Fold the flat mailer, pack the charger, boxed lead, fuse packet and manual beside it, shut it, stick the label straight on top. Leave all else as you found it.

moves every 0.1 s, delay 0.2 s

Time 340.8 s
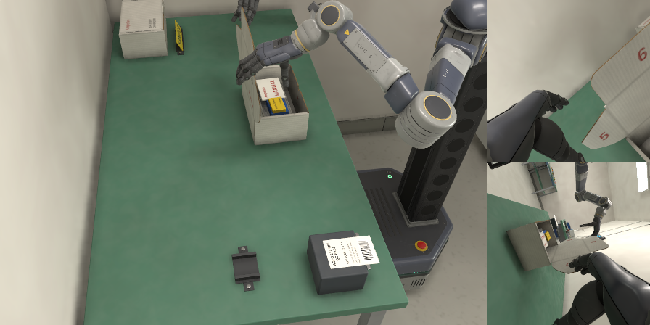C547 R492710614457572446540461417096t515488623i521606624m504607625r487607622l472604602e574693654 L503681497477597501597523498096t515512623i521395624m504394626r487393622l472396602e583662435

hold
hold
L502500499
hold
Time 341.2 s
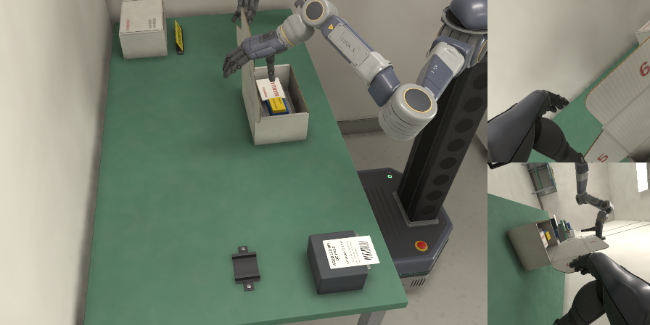C547 R492710614457572446540461417096t515488623i521606624m504607625r487607622l472604602e575693654 L499681499476597500597524498096t515512623i521395624m504394626r487393622l472396602e581662437

L501501500
hold
hold
hold
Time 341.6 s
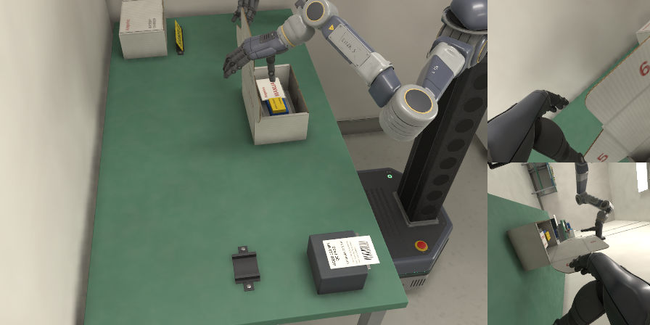C547 R492710614457572446540461417096t515488623i521606624m504607625r487607622l472604602e574693654 L499682500476597501597524498096t515512623i521395624m504394626r487393622l472396602e581662437

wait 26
L498502521500500502500e487496510
L494503542500500503500e472495524
L493504551500500503500e468497530
L493504550500500504500e471497531
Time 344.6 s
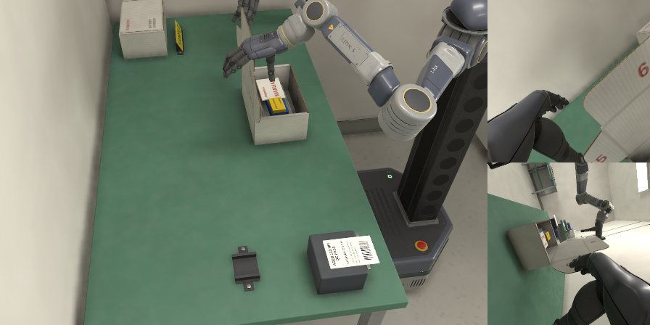C547 R492710614457572446540462417096t515488623i521606624m504607625r487607622l472604602e574693654 L499683506474597501597526498096t515512623i521395624m504394626r487393622l472396602e576661441

L494505545500500504500
L496507539500500504500
L496509527500500505500
L497511517500500507500
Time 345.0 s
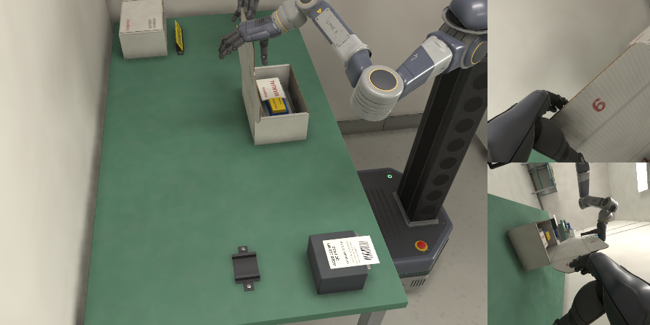C547 R492710615457572446540461417096t515488623i521606624m504607625r487607622l472604602e574693654 L495685527469595501595531498096t515512623i521395624m504394626r487393622l472396602e564661455

L503510510501500511500e499508502
L511507506501500514500e502509498
L516506504500500515500
L516509504501500517500
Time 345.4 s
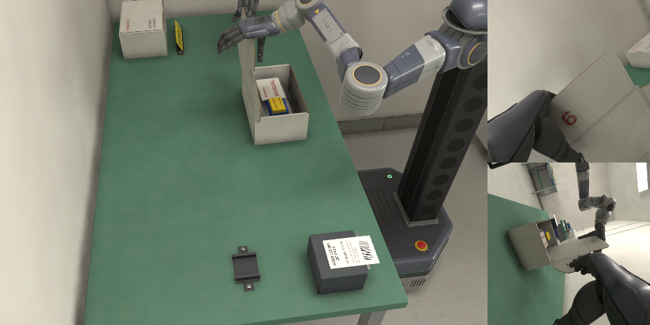C547 R492711614457572446540461417096t515488623i521606624m504607625r487607622l472604602e574693654 L494688534456590500590544498096t515512623i521395624m504394626r487393622l472396602e563664458

L513511504501500518500
L510514503501500517500
L506518502501501517500e505521499
L504519501502501518500e505520501
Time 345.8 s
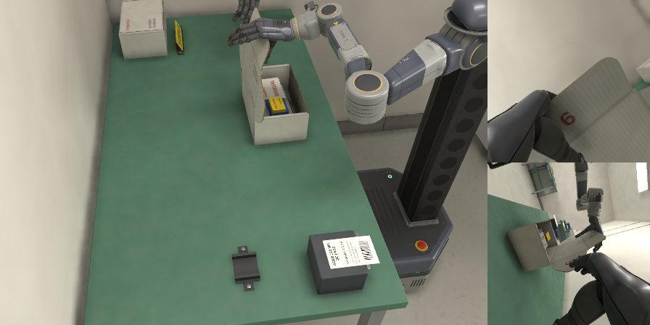C547 R493710614457572446540461417096t515488623i521606624m504607625r487607622l472604602e574693654 L500688536435576500576565498096t515512623i521395624m504394626r487393622l472396602e564671457

L504517501502500519500
L504515501502500519500
L501516501501500519500
L497518499501500518500e501517509
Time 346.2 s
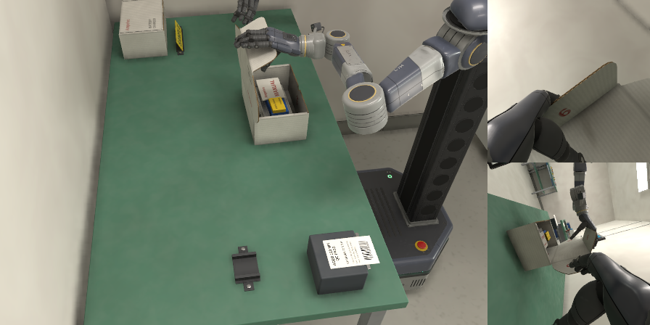C547 R492710614457572446540461417096t515488623i521606624m504607625r487607622l472604602e574693654 L501694537417556501556583498096t515512623i521395624m504394626r487393622l472396602e566680458

L495520499501500518500e500515511
L497519499501500516500
L512515501500500504500
L528510502500500492500
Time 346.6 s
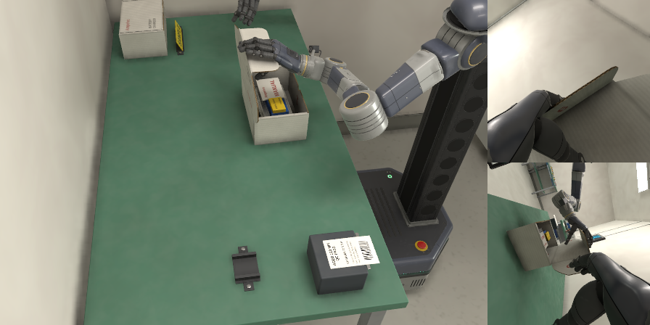C547 R492710614457572446540461417096t515488623i521606624m504607625r487607622l472604602e574693654 L500700538405532502532595499096t515512623i521395624m504394626r487393622l472396602e566686462

L535509500500499486500e506506494
L535510498499499484500e506505493
L533511495499499483500i499507503e507505492
L532512492499499482500i498510504e508506492
